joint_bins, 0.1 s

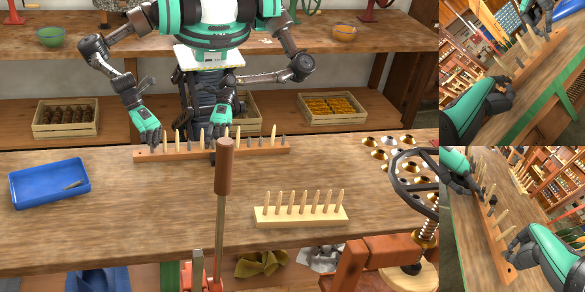R joints 19 66 -11 104 78 -60 -17, 499 -339 65, 0 1 -100, 84 55 1, 1, tips 15 35 124, 16 56 125, 6 45 63, -10 43 56, -22 42 51. L joints 60 20 -84 106 8 -66 67, 462 -111 14, 22 -12 -97, -87 42 -25, 0, tips 32 -78 94, 30 -116 118, 5 -40 64, -10 -38 59, -22 -37 55. Torso joints 236. Base. Camera 1654 -501 913, -76 26 -59, 29 96 6

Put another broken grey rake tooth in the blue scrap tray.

127 128 128 128 128 128 127 0 129 133 123 130 123 123 128 128 128 128 128 128 128 128 128 128 128 128 128 128 128 128 0 128 128 128 128 128 128 128 128 128 128 128 128 128 128 128 128 128 128 128
